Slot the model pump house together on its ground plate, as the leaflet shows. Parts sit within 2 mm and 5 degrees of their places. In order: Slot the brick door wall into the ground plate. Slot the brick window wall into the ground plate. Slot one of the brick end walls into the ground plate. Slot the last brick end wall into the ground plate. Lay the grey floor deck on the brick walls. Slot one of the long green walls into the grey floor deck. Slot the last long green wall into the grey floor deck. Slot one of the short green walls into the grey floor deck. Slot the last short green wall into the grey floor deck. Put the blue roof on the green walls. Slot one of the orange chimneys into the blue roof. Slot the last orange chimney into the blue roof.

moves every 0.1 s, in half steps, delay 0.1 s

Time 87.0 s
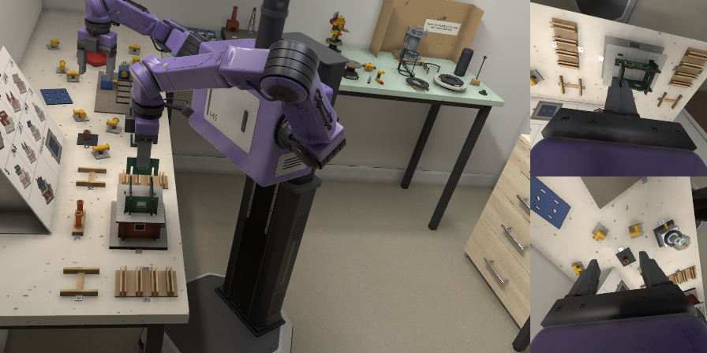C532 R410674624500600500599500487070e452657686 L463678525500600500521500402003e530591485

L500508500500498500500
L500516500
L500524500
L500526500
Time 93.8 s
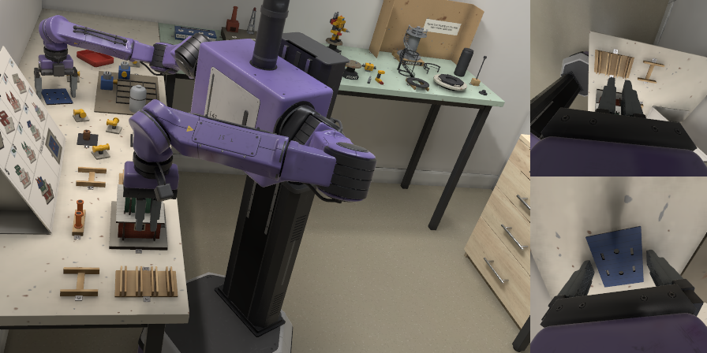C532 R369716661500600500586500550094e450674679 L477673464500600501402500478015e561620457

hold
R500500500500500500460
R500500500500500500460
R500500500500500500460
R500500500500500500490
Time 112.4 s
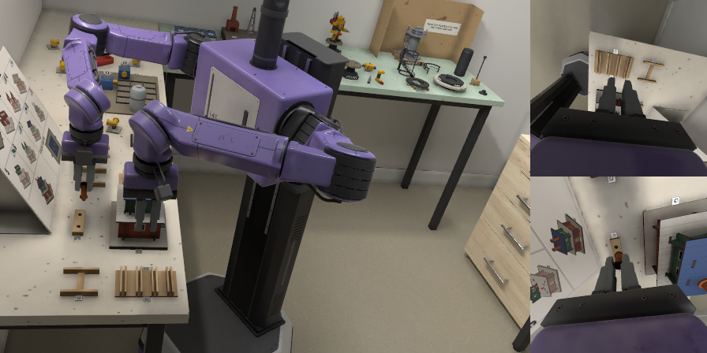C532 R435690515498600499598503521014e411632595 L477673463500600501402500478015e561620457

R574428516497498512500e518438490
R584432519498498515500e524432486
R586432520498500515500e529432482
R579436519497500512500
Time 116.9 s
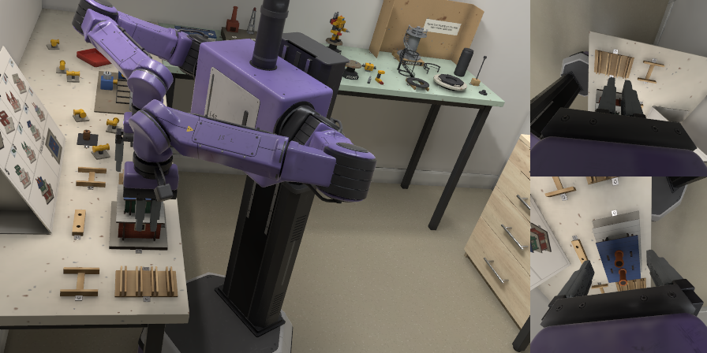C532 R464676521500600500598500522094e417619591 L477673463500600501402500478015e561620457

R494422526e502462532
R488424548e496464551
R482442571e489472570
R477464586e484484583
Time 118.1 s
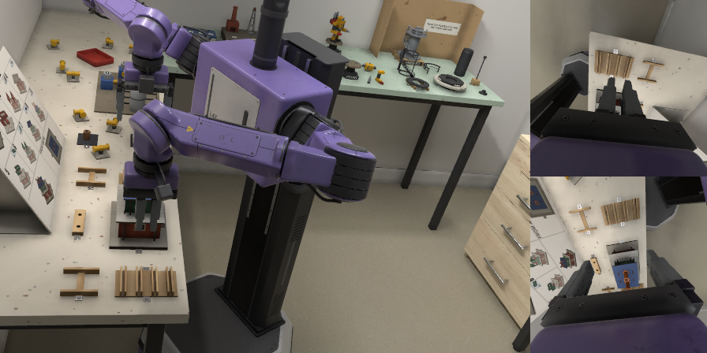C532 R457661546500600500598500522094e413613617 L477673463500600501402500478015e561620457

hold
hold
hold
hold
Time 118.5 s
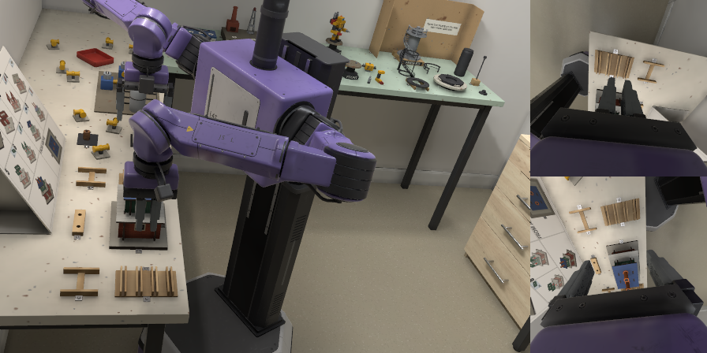C532 R457661546500600500598500522094e413613617 L477673463500600501402500478015e561620457

hold
hold
hold
hold
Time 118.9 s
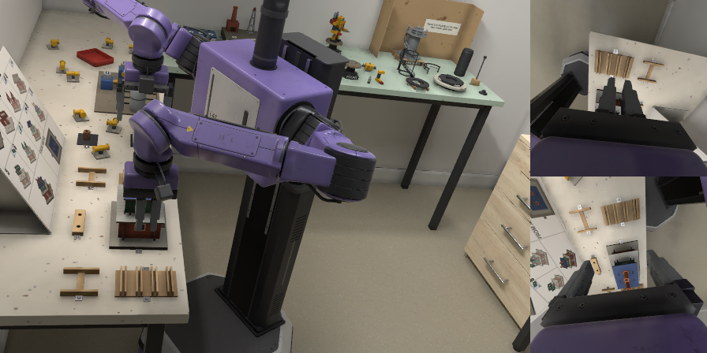C532 R457661546500600500598500522094e413613617 L477673463500600501402500478015e561620457

done
